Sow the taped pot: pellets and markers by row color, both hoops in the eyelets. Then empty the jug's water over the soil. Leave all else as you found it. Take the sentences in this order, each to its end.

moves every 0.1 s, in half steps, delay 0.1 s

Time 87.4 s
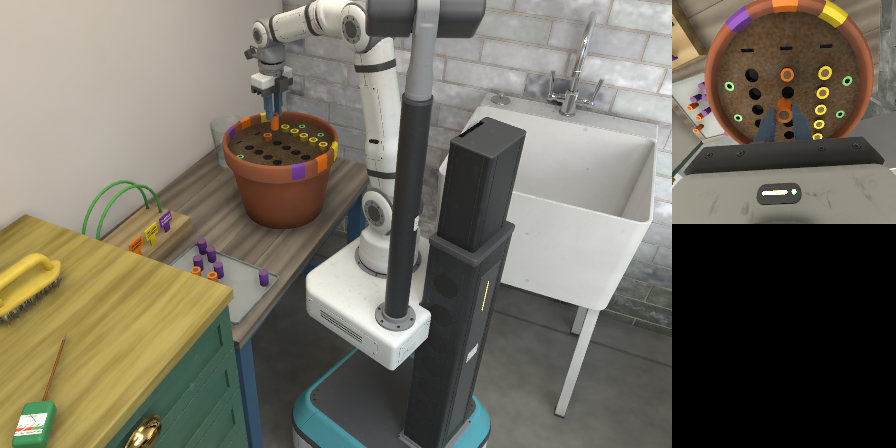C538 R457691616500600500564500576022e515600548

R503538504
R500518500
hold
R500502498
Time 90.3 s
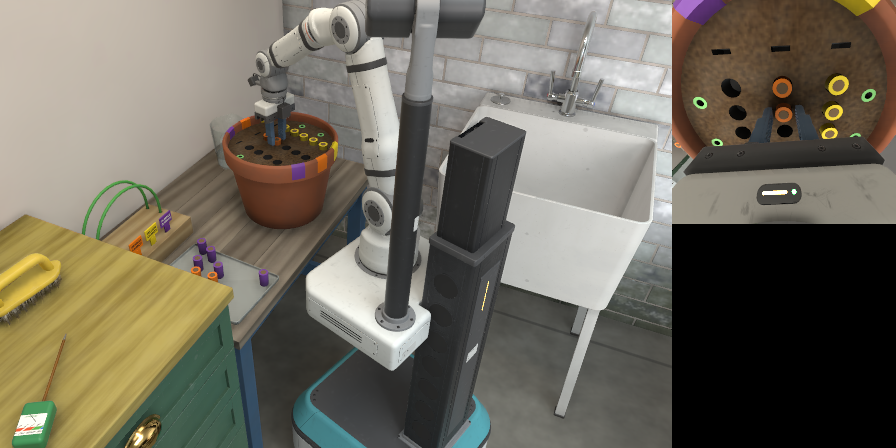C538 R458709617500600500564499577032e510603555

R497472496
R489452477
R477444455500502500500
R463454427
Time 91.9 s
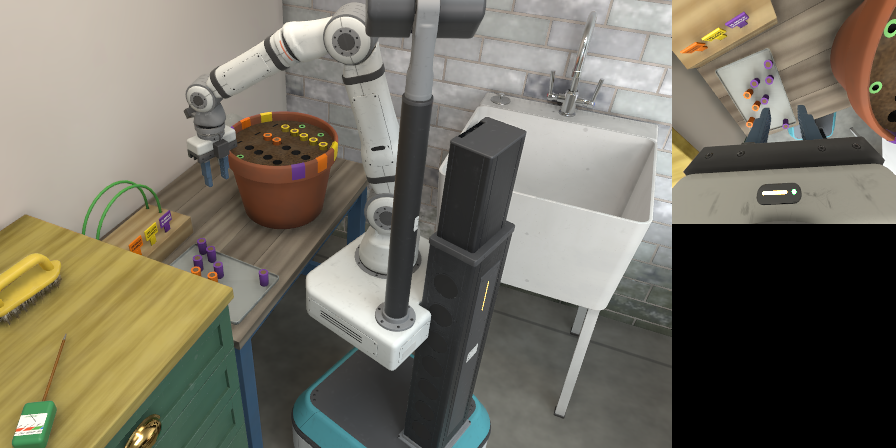C538 R425704553501600500569499572038e506601535

R450562410
R456578422498502500500
R462590433
R472602448
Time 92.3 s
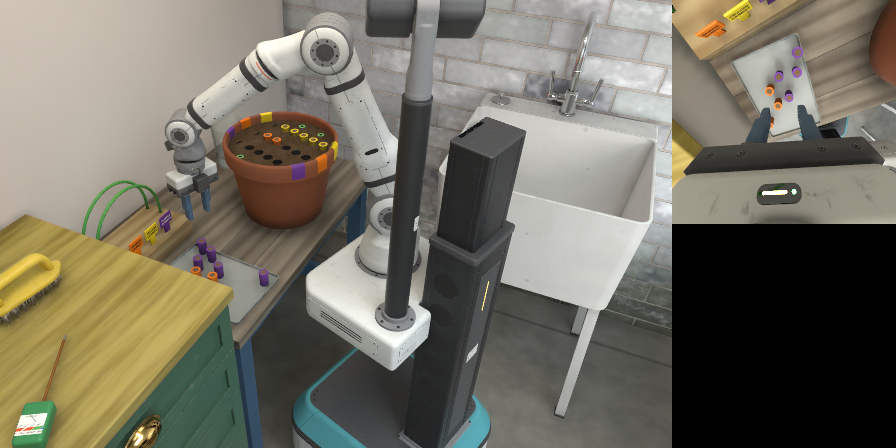C538 R415717536501600500570499571038e494604531

R478610461500502502500
R486608476
R492596487
R497568496
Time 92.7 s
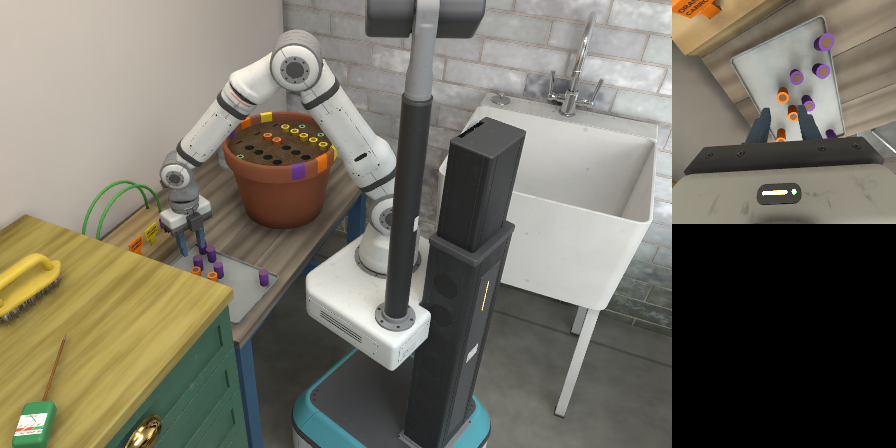C538 R412738529500600500571499570038e479612528

R500542500
R500520500
hold
R500502500
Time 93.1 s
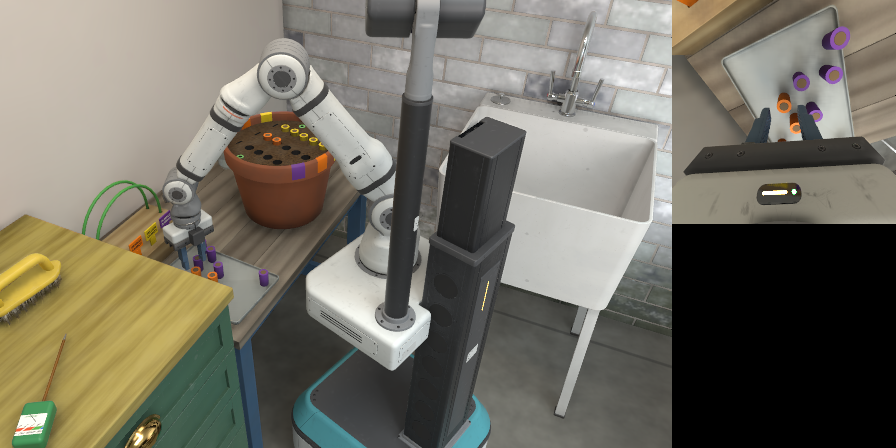C538 R411746528500600500571500570038e473616528

hold
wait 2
R500506500
R500514500
R500524500
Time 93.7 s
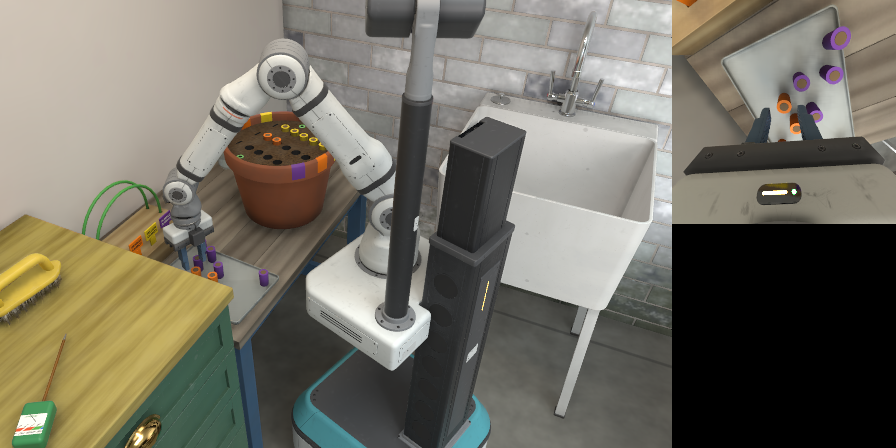C538 R411747529500600500571500570038e472617528

R502530502
R502528502
R500520500
hold
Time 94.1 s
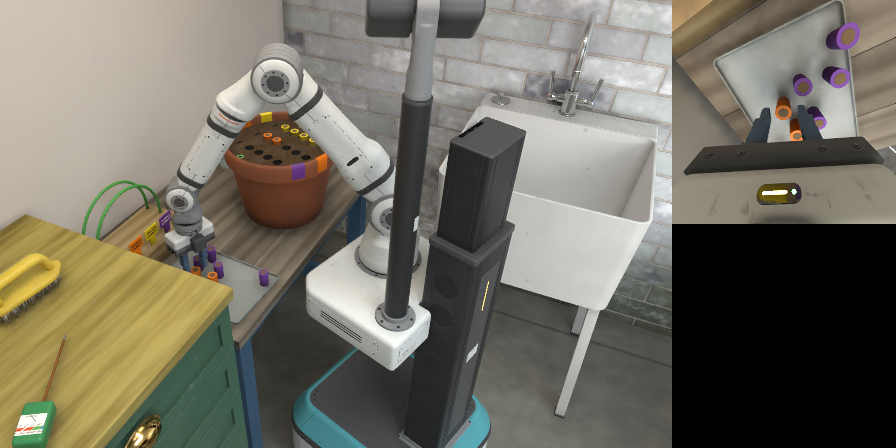C538 R412752529500600500571500570038e469619528

hold
R500500500
R500500500500500500475
hold
hold
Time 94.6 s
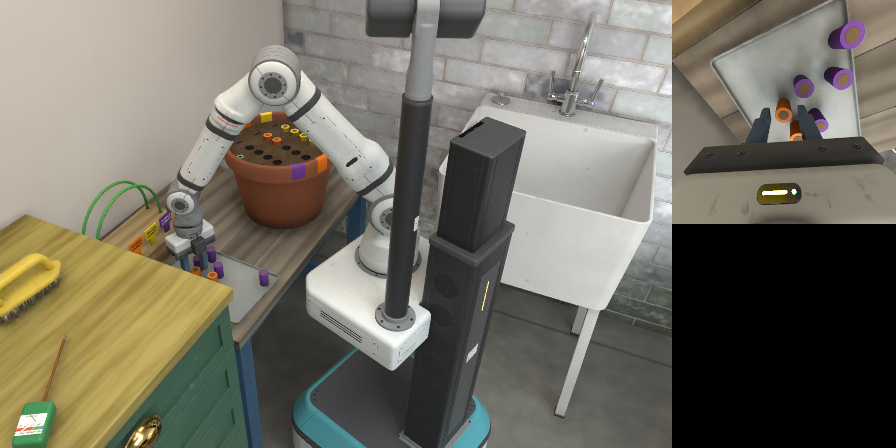C538 R412754529500600500571500570038e468620528

hold
hold
hold
hold
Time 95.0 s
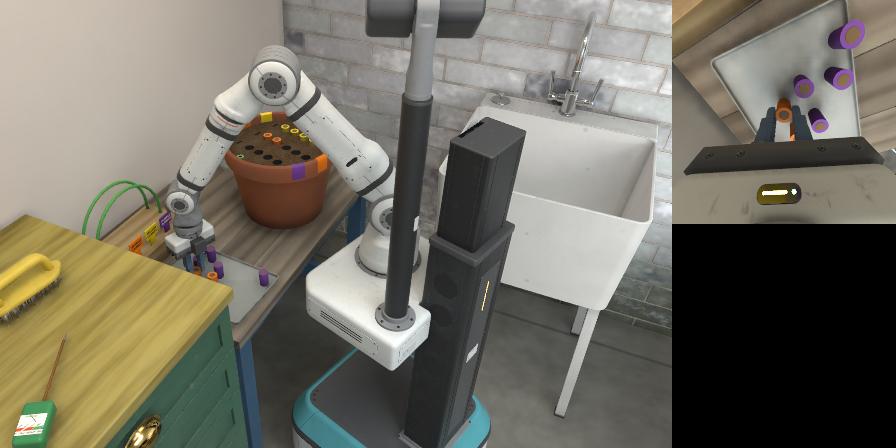C538 R412753529500600500571500570022e468620528

hold
R500488500
R500472500
R500444502
R503420504
R507400509
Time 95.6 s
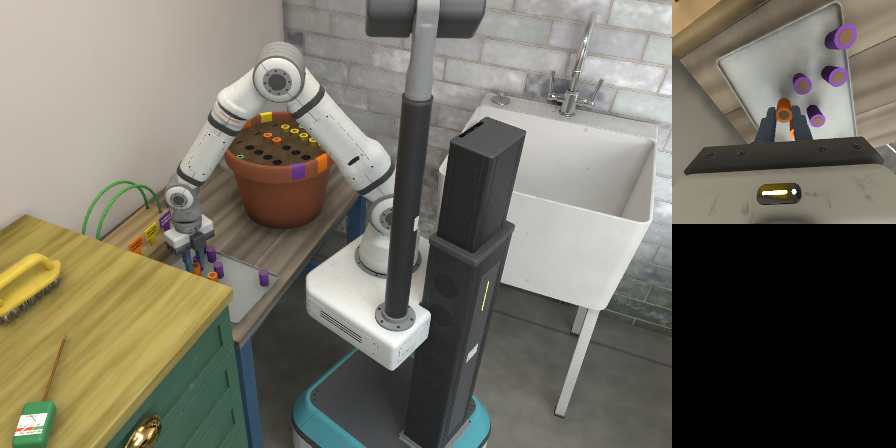C538 R412748529500600500571500570022e471617528

R515390518
R521390529
R528394540
R534404552
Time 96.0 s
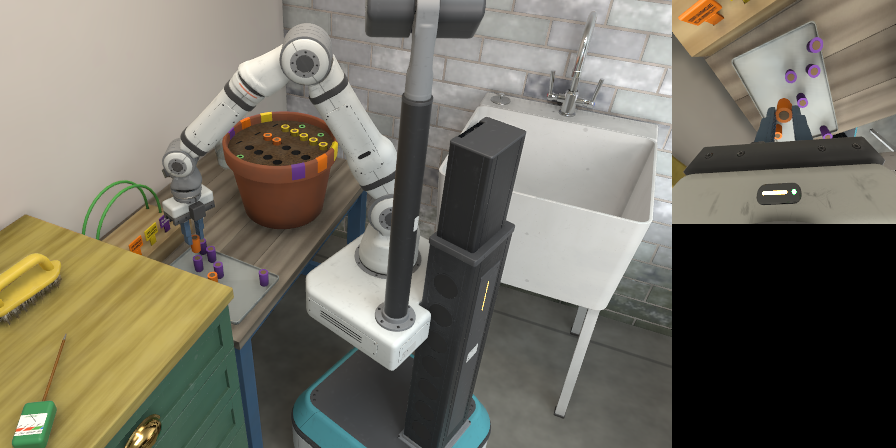C538 R414727532500600500571500570022e486608530

R541412561
R547422570
R550428576
R553438581
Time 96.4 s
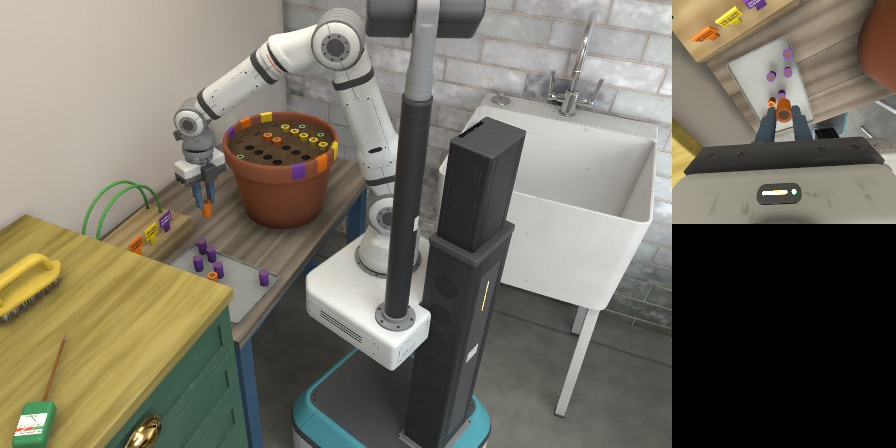C538 R422709544500600500571500570022e501602532

R555446587
R558454590
R560460592
R560464592
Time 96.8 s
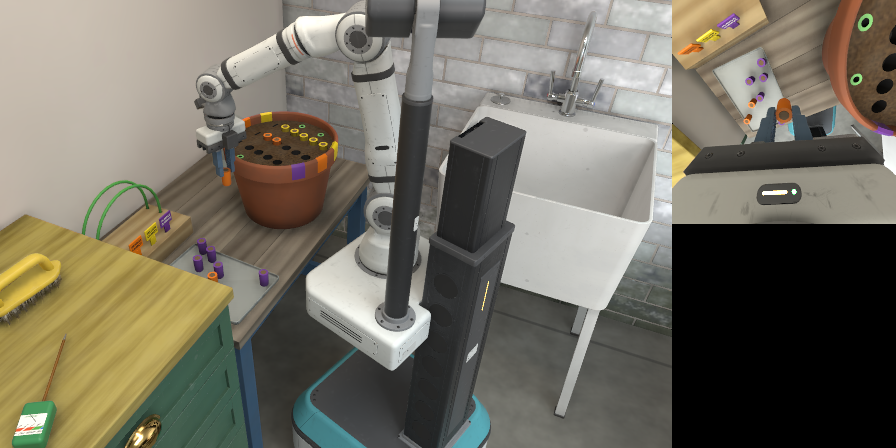C538 R432697561499600500571501570022e513599534

R560464592
R560466594
R561470596
R561476598502502498500
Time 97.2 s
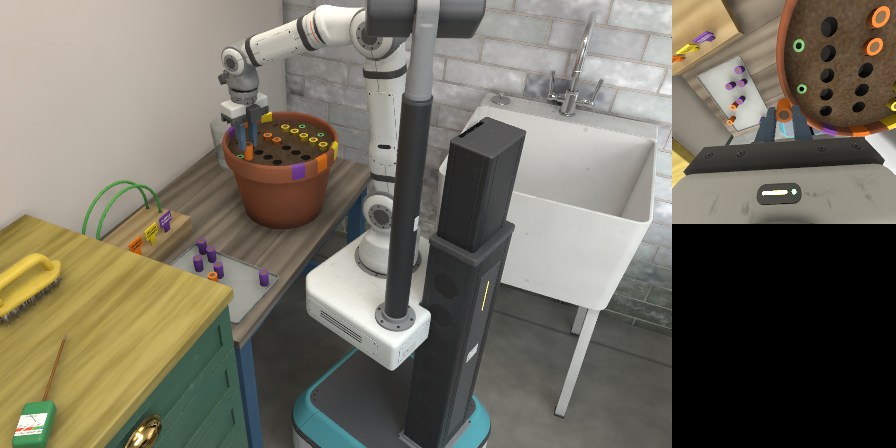C538 R445689580499600499571501570022e520598535

R561482598
R563498598
R560516592
R545542574
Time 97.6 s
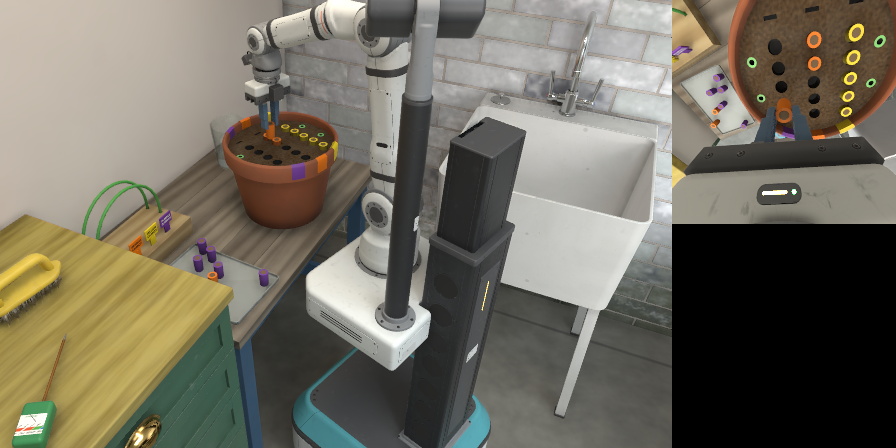C538 R457686599500600499572500570022e522598538

R530560552
R514558528
R506538511
R500520500
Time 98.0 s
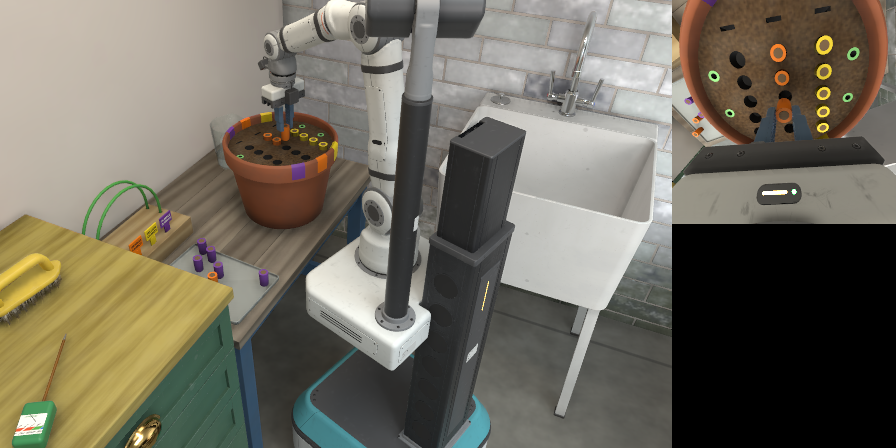C538 R464696610500600500572500570022e519599544

hold
hold
R500500500
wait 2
R500506500
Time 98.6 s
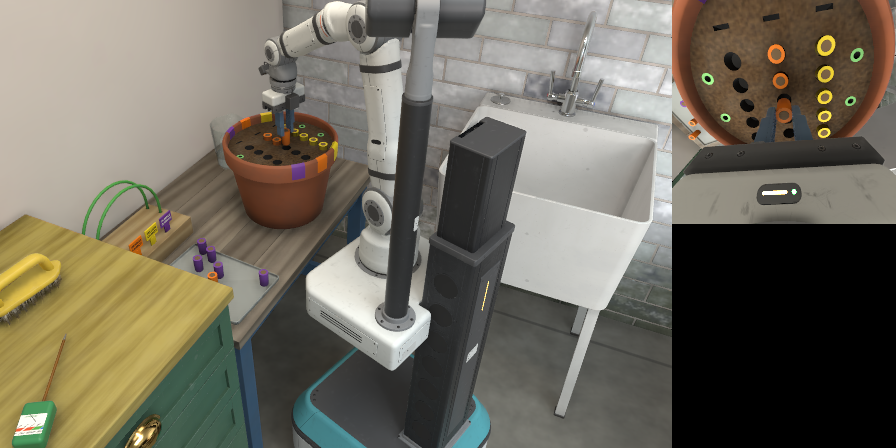C538 R465698611500600500572500570022e518599545

R502514500
R500526500
R500534500
R500540500
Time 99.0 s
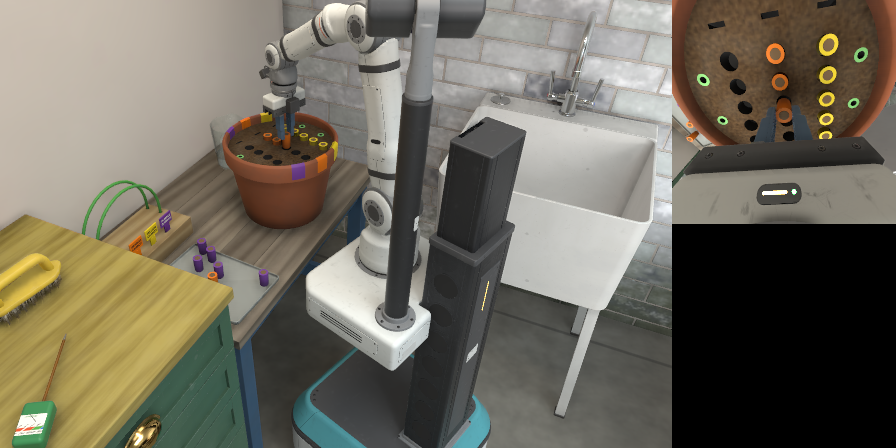C538 R465702610500600500572500570022e517600546

R500538500
R500532500
R500528500
R500528500
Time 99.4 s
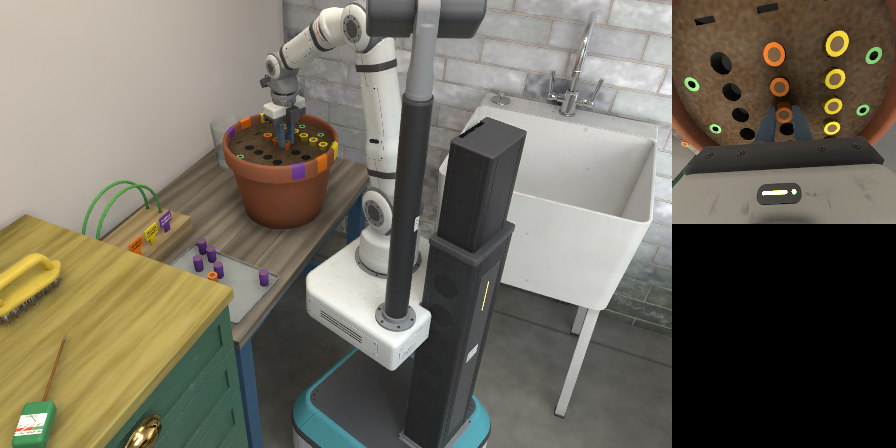C538 R465708610500600500572500570022e515600548

R500524500
hold
hold
R500510500
R500502500500500500510
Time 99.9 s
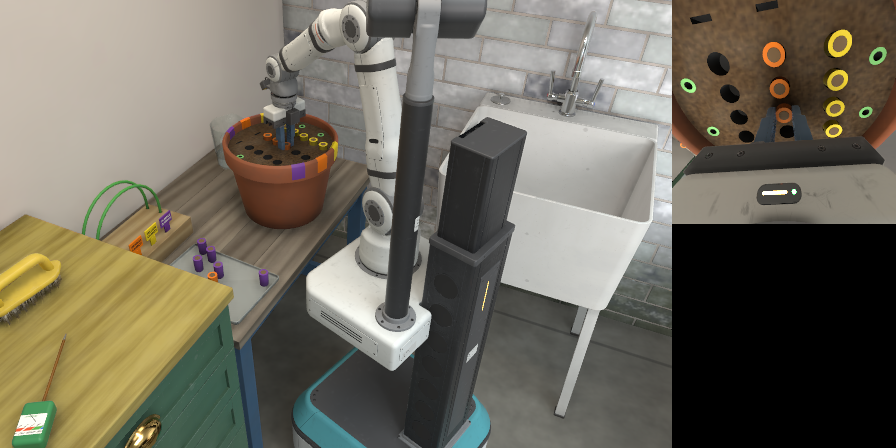C538 R465709610500600500572500570022e515601549

R502500500
hold
R500498500
hold
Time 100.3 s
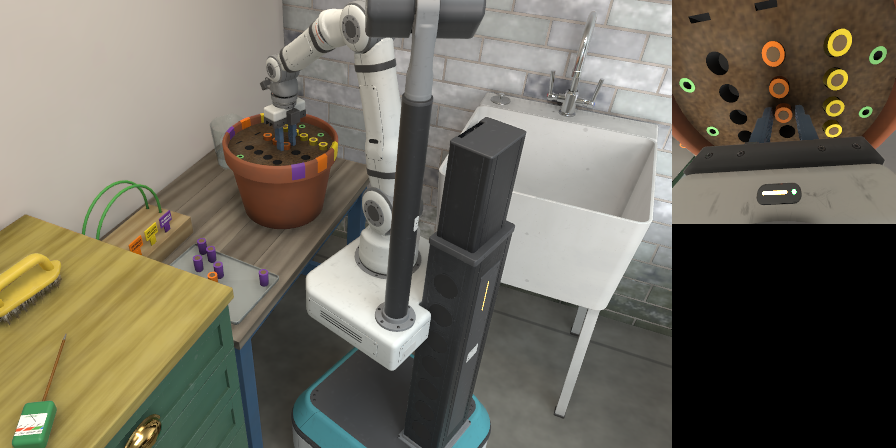C538 R465709610500600500572500570032e515601549

hold
hold
R500488500
R500472498
R496448486
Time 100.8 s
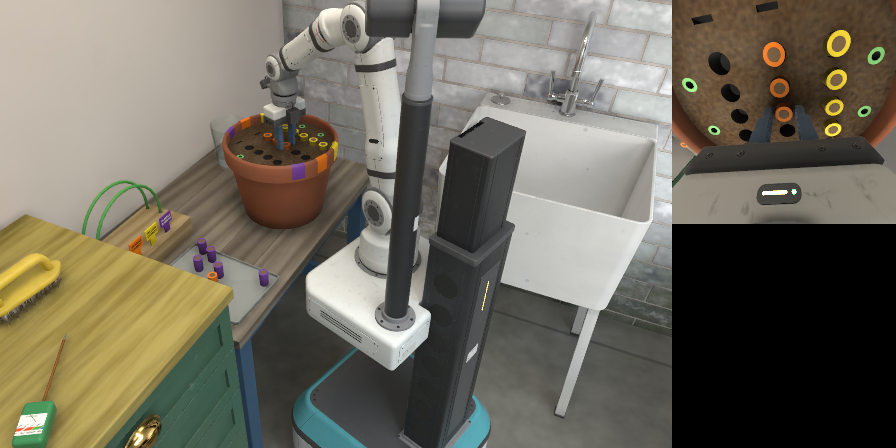C538 R465707610500600500572500570032e515600548

R491432469
R479438438
R471458411498502500500
R464484396
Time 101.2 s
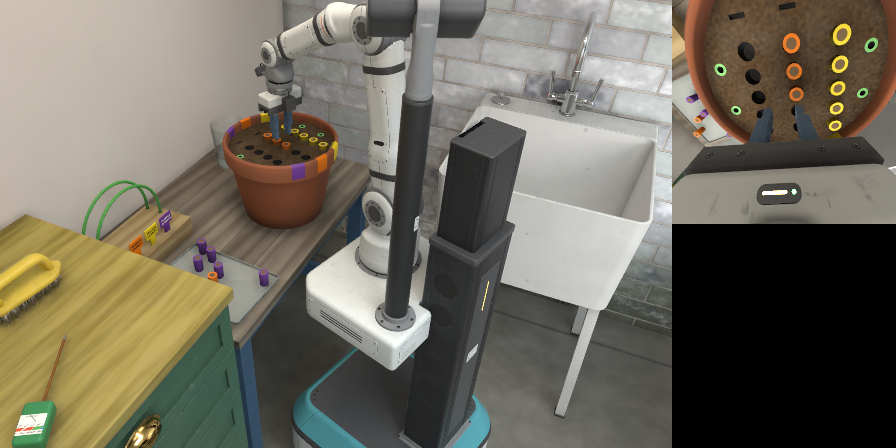C538 R462696602500600501572500570032e520599541

R462502392
R461516390
R461522390500502500506
R462526392
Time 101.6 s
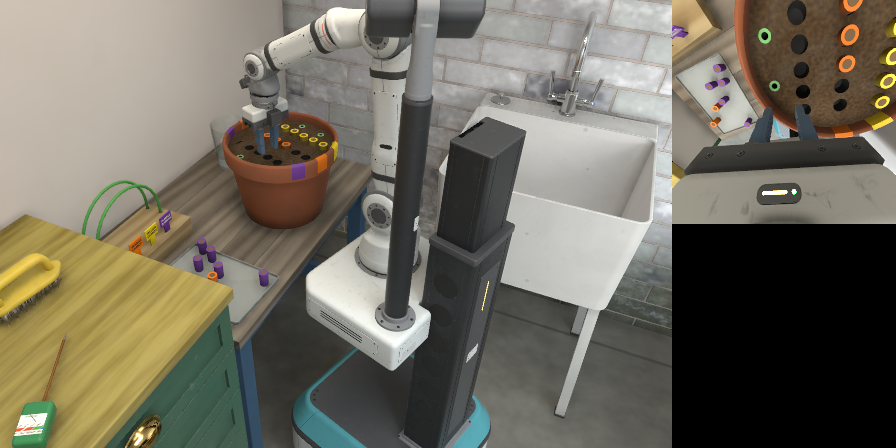C538 R454696580500600500572500569032e524597534

R462530392
R462532392
R462534392498502500500
R462534392
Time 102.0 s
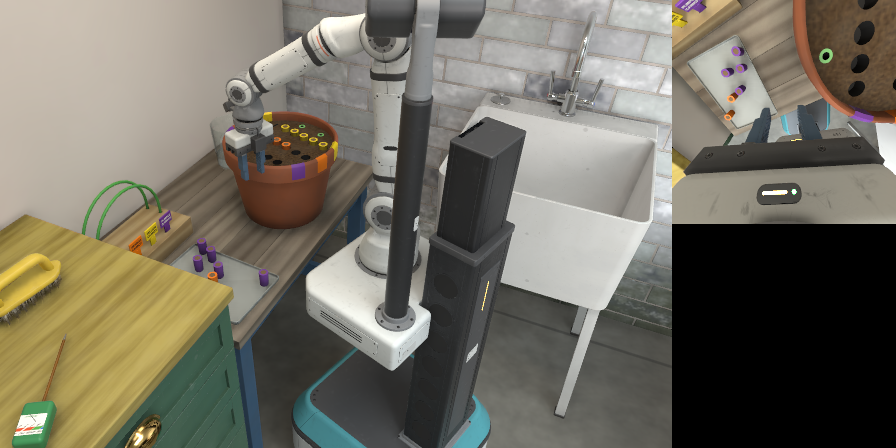C538 R447702559500600501573499568038e524597531

R462534392
R462536394
R462540396498502502500
R463548398
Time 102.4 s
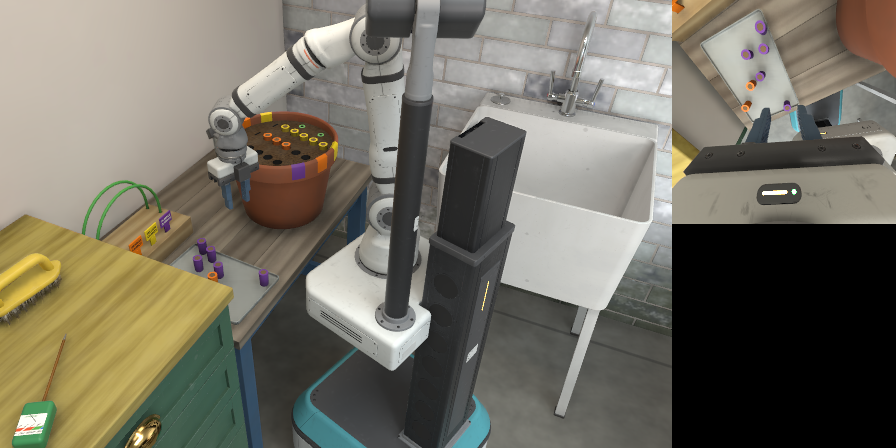C538 R439709537501600501574499568038e518598530

R463554400
R464562404
R467572412498502500500
R473586425
